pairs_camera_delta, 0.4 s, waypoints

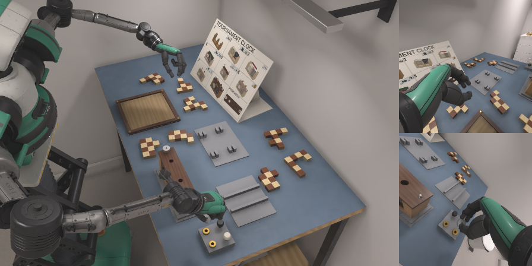R 26 249 1112, 1 72 70, 82 -40 40, 10, tips 16 33 124, 24 58 124, 6 58 125, -10 43 56, -22 42 51. L -98 -244 1523, 18 98 11, -97 16 20, 14, tips 15 -32 124, 24 -61 126, 7 -61 125, -10 -40 66, -22 -39 59. Base. Camera 1096, 0 -71 -70

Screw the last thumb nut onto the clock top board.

R: position x=-49 y=-69 z=+29 rotation rx=+0.0 ry=-18.9 rz=-17.6 grip=-10 thumb thumb_x=+1 thumb_y=+13 thumb_z=-4 index index_x=-1 index_y=-4 index_z=-1 middle middle_x=+0 middle_y=-6 middle_z=-3 ring ring_x=+0 ring_y=+0 ring_z=+0 little little_x=+1 little_y=-1 little_z=+1 | L: position x=+0 y=+0 z=+0 grip=+1 thumb thumb_x=+0 thumb_y=+1 thumb_z=+0 index index_x=+0 index_y=+0 index_z=+0 middle middle_x=+0 middle_y=+0 middle_z=+0 ring ring_x=+0 ring_y=+0 ring_z=-1 little little_x=+0 little_y=+0 little_z=+0 | base forward=+0 left=+0 turn_left=+0.0
